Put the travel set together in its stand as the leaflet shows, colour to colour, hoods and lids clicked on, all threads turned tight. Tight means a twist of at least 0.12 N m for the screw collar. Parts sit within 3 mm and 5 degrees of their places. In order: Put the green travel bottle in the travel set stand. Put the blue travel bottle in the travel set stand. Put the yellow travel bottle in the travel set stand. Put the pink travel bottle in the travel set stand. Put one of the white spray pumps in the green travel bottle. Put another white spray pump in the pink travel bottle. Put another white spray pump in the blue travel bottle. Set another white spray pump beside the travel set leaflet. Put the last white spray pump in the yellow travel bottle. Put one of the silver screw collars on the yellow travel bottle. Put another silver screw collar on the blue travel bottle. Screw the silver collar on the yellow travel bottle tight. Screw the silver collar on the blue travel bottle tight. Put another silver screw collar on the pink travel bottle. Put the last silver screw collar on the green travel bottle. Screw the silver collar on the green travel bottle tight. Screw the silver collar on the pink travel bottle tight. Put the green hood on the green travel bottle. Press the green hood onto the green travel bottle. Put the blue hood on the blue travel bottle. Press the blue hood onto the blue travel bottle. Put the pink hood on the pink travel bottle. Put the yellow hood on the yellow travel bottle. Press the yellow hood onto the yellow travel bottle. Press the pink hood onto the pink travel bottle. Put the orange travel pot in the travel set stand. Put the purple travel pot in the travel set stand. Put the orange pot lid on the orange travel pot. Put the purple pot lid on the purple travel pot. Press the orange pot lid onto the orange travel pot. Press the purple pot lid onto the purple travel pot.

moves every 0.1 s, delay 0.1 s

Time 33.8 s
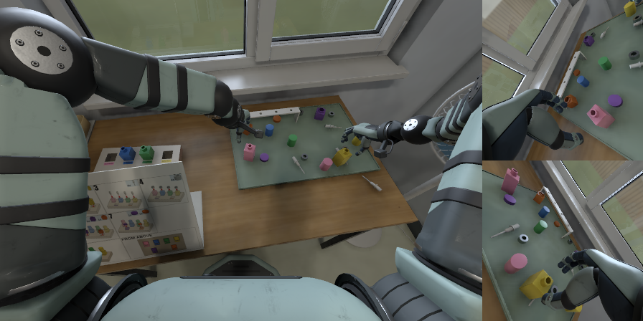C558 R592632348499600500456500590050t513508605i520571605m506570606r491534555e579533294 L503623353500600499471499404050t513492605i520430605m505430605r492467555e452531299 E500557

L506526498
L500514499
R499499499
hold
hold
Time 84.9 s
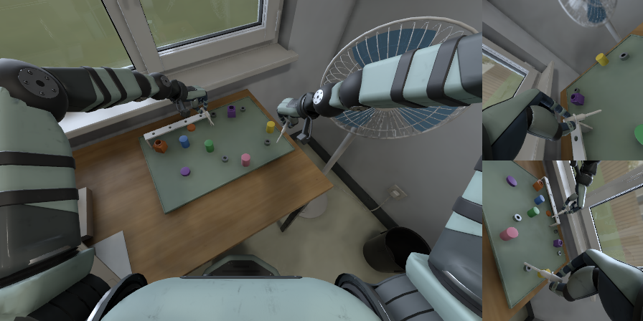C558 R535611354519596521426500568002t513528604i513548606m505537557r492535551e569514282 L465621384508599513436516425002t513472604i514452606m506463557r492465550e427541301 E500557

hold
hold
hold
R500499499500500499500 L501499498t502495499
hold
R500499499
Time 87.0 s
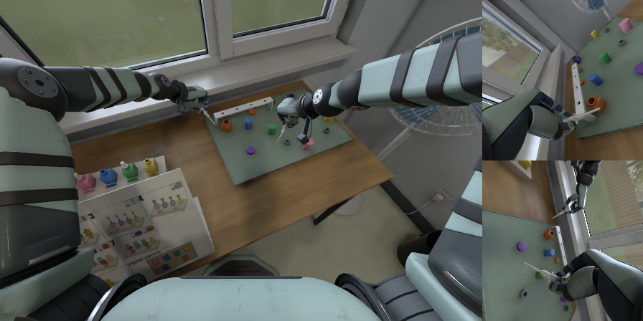C558 R535611354520596521426501568002t513528604i513548606m505537557r492535551e572514283 L465621384508599513436516425002t514472605i514452606m506463557r492465550e430541303 E500557

B473555518
B476550516
B479543514
B483535511
B488526508
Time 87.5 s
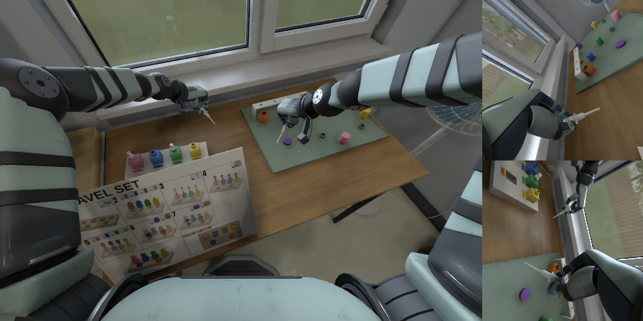C558 R535611354520596521426501568002t513528604i513548606m505537557r492535551e572514283 L465621384509599513436516425002t514472605i514452606m506463557r492465550e430541303 E500557

B493516505
B497507502
hold
hold
hold
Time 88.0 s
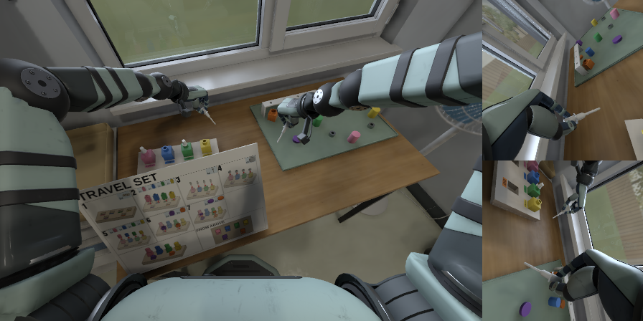C558 R535611354520596521427501568002t513528604i513548606m505537557r492535551e569515282 L465621384508599513436516425002t514472605i514452606m506463557r492465550e427541301 E500557

Lt499495499
hold
hold
hold
hold
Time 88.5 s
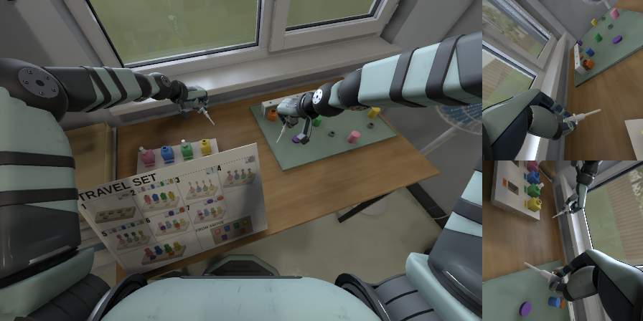C558 R535611354520596521426501568002t513528604i513548606m505537557r492535551e569514282 L465621384508599513436516425002t513472605i514452606m506463557r492465550e427541301 E500557

R486499499505491500500 L495496484504506504500
R470499499510482500500 L488492468508512508500
R458499498514475500500 L482487453512518511500
R454499498516472500500 L478485444514523513500
R453500499517471500500 L476485439516525515500
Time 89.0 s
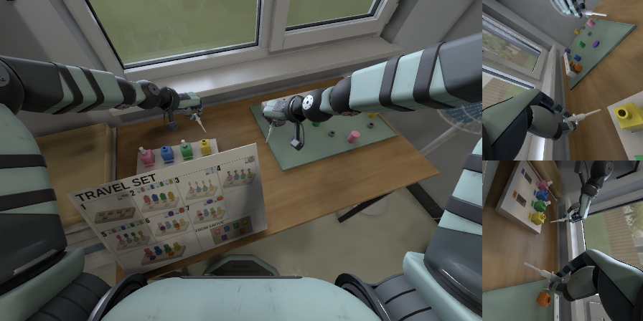C558 R519611355509590542409491540002t513528604i513548606m505537557r492535551e567517286 L458617367499596528418515445002t513472605i514452606m506463557r492465550e420528291 E500557

R453501501517471500500 L475486439516525515500
R454501501517470500500 L469488449517526515500t502495499
R454501501516470500500 L462491464518526513500t502494499i501506498
R454501502516470500500i501494498 L454497485519525510500t502493498i501507497e467509480
R453501502517471500500t501505499m500500499 L453503502517522507500t501493498m500500499e467521492
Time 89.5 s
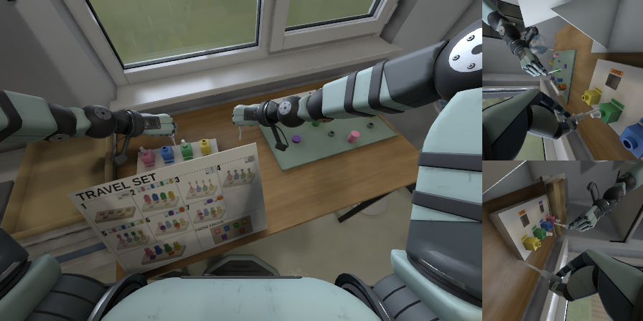C557 R493611357479574564402486484002t513528604i513548606m505537557r492535551e560527296 L440611347497581559401504489002t514472605i514452606m506463557r492465550e407520274 E500557

R453501502517471500500r500500499 L466513507511514504500t500495498i500505498
R455502502516471500500 L485520504505506502500
R458503502516471500500 L498515500
R463505502515473500500i501494498 Lm500500501
R476512500510483500500
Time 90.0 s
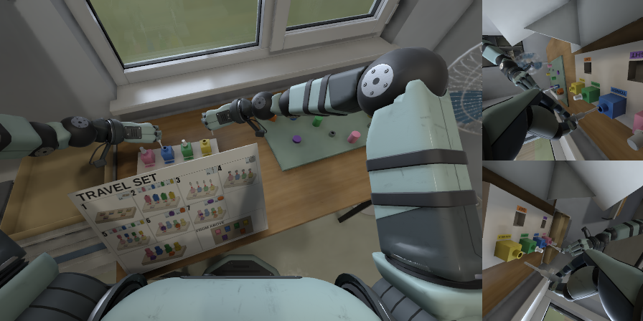C558 R471612357448557564421496439002t513528605i513547606m505537556r492535550e551538303 L431617349502574567400500503002t514472605i513452605m506463556r492465550e401528275 E500557

R490518499t500506498
R498514499t500505498i501495498
R501505499500500500500t500505499
Ri501496498r500500501 L501499499
Rm500500501
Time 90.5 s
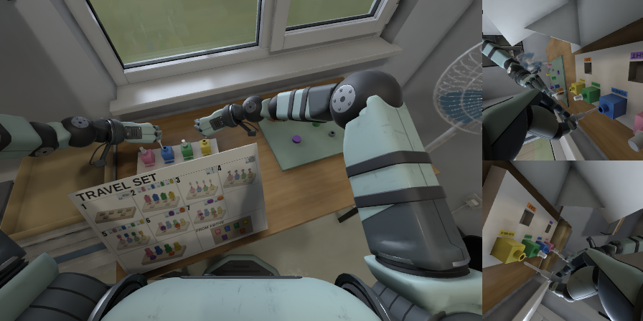C558 R466617358441553561428500431002t513528605i514547605m505537556r492535550e546548306 L431617349502574567400500502002t514472604i513452605m506463557r492465550e401527275 E500557

hold
hold
hold
Ri500499500
R502499499t499499501i499504502m500499505r500499505 L502499499
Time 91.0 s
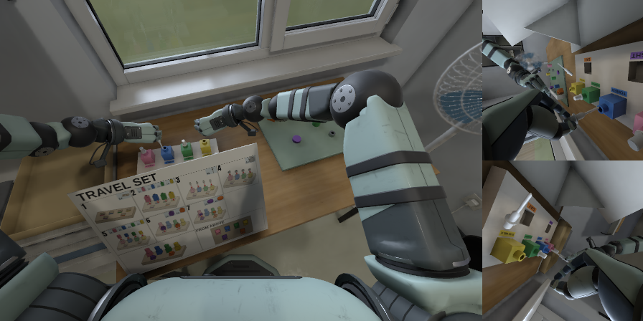C558 R466617358442553561428500431000t513532604i514544604m505537557r492535551e546548306 L431617349502574567400500502002t514472604i513452605m506463557r492465550e401527275 E500557

Rt499503501i499501502
Ri500499501
Rt500504500i500496500
Rt501506498i501494498m500501500r500500499
Rt501508497i501492497m500500498r500500497
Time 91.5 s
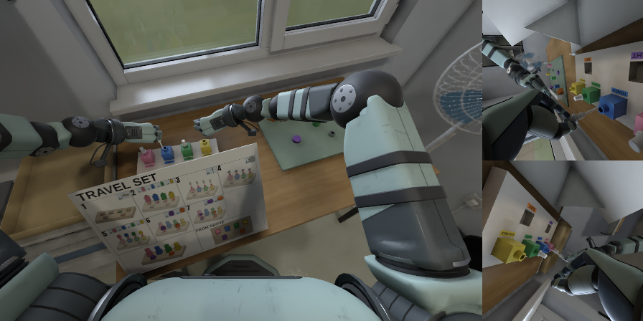C558 R466617358442553561428500431000t512534605i514544606m505536562r492534555e546548306 L431617349502574567400500502002t514472604i513452605m506463557r492465550e401527276 E500557

Rt501506498i501494498m500500497
Rr500500498
Rm500500497r500501498
Rt500505498i501495498
hold
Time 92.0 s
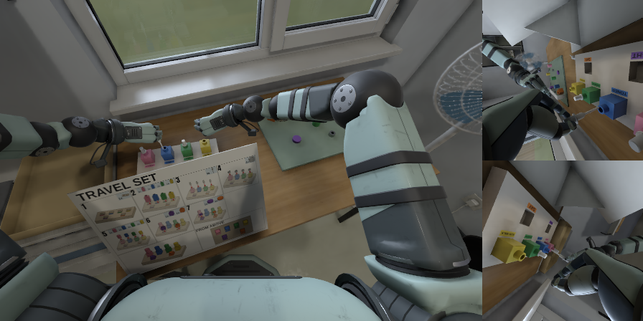C558 R466617358442553561428500431000t513535605i514544605m505536558r492534552e546548306 L431617349502574567400500502002t514472604i513452605m506463557r492465550e401527276 E500557

Rt501504498
Ri501496499
Rt501504499
hold
Rt500504499 Lt499495499
hold
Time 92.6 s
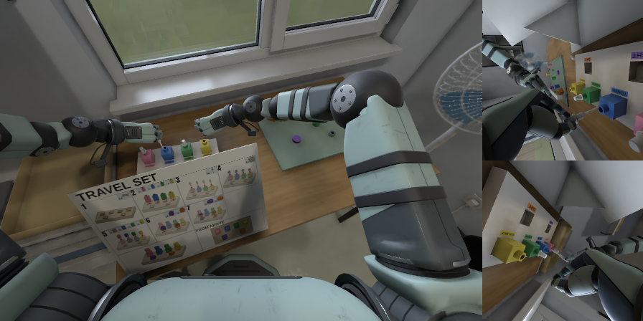C558 R466617358442553561428500431000t513535604i515543606m505536557r492535551e546548306 L431617349502574567400500502002t514472605i513452605m506463557r492465550e401527276 E500557

hold
L501501499506500500500
L501504500511500501500
L501506499509500501500
L501506499
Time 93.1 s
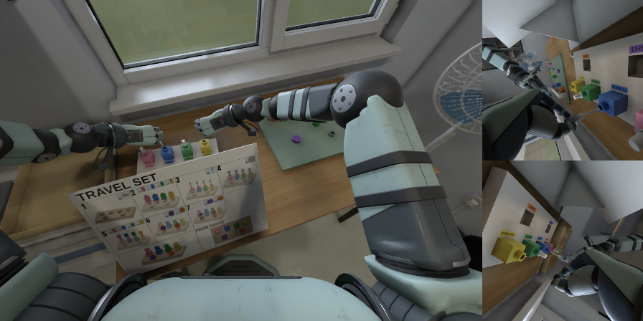C558 R466617358442553561428500431000t512535604i515543606m505536557r492535551e546548306 L431618350501568574400499502002t513472605i513452605m506463557r492465550e399529276 E500557

L502507499501500500500
L502507500
L501504499
Ri500497498
Ri500497499
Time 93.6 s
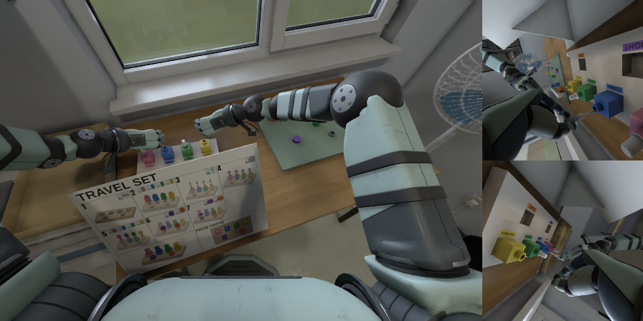C558 R466617358442553561428500431000t512535604i515543606m505536557r492535551e546548306 L431621350501566575400499502002t513472605i513452605m506463557r492465550e398532277 E500557

Rt500503498
Ri501497499 L501498499
L501491499
L501484499
L501486498t501494498i501504499
hold
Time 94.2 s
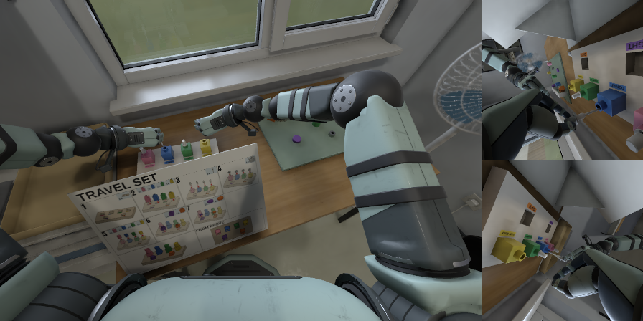C558 R466617358442553561428500431000t512534604i515543605m505536557r492535551e547548306 L432618350501566575400499502002t513472605i513452605m506463557r492465550e399530276 E500557

hold
Ri500497499
hold
hold
hold
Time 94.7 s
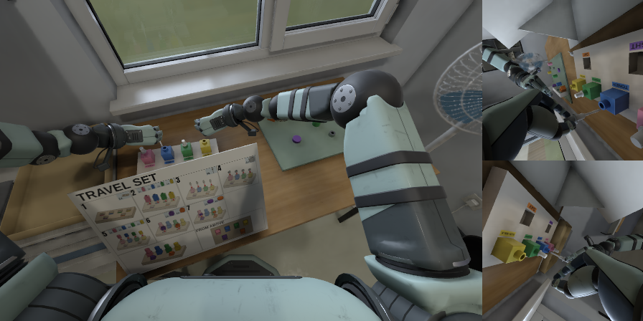C558 R466617358442553561428500431000t512534604i514544605m505536557r492535551e546548306 L431617350501566575400499502002t513471604i514451606m506463557r492465550e399529275 E500557

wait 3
L501500500499500495500
L501502500498500492500
L500505499498500494500
L501506499
L502507499
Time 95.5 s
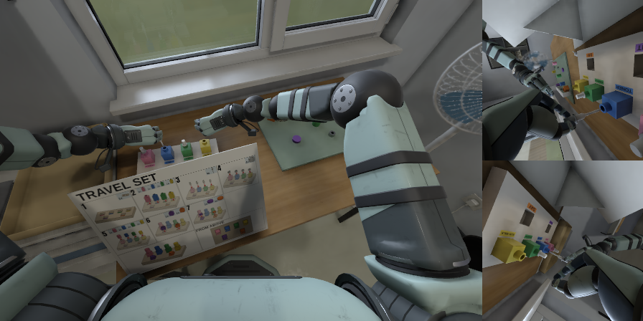C558 R466617358442553561428500431000t512534604i514544605m505536557r492535551e547548306 L431618350506568573400507502002t513471604i514451606m506463557r492465550e397532275 E500557

L502506499500500500500
L501503499t501496499i500506498
hold
hold
hold
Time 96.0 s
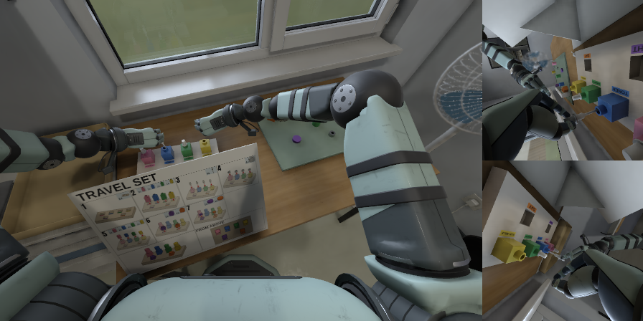C558 R466617358442553561428500431000t512534604i514544605m505536557r492535551e546548306 L432621350506568573400507502002t513471604i513452606m506463557r492465550e396534277 E500557

R515494497 L501508499
R530489495t501504499 L501516499
R545485494 L501520499
R553482493 L502519499t501496499i501504499
R558480492 L501516499t500499500i500501500
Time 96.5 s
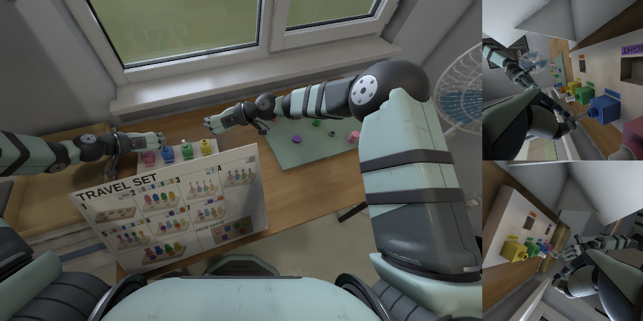C558 R477614356442553562427500431000t512535604i514544605m505536557r492535551e553542305 L432627350506568573400507502002t513472604i513452606m506463557r492465550e396538279 E500557

R559480492 L501511499t500501500i500499500
R557481492 L501505499
R554482493 Lt500501500i500499500
R544485494 Lt500501500i500499500
R533489495t500503499 Lt500503500i499497500
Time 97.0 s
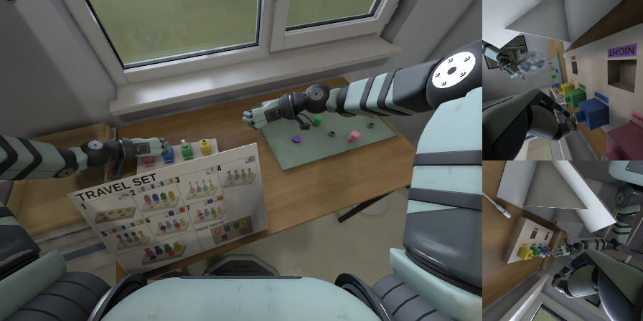C558 R508603353442553562427500431000t512535604i514544605m505536557r492535551e573531296 L432632350506568573400507502004t513473605i513450606m506463557r492465550e395543282 E500557

R518494497 L500500499t500506500i499493500m500500501r500500502
L500498499t500505500m500501503r500501503
L500486499t500502500m500501503r500501504
L500472499499499500500m500501503
L502457499494494500500t499500500m500500502r500500502
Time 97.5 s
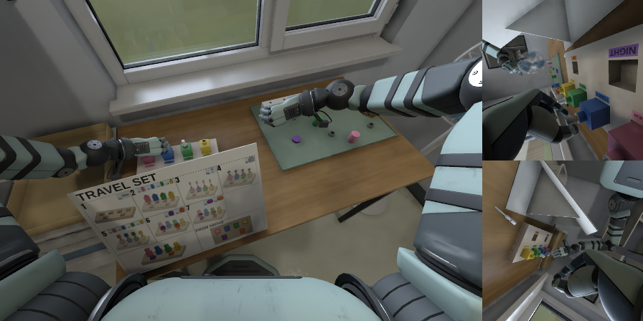C558 R515601353442553561428500431000t512535604i514544605m505536557r492535551e576530294 L431630350506568573400507502012t513478605i512444606m506463560r492466553e395541281 E500557

L503448499489486501500e517452477
Re504503501 L503441500485481502500
L504439500483478502500i500500499m500500501
L510441500481476501500
L520447499480474501500
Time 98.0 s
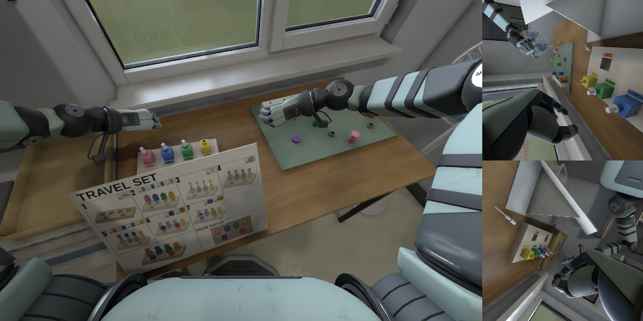C558 R515601353442553562428500431000t512535604i514544605m505536557r492535551e577531294 L432604350489581558403504476012t512478605i512443606m506464562r492466555e406517268 E500557

L533461498480473498500
L545475496480473495500
L553490495481474493500
R500499499 L556503495482475492500
L553519494483475490500
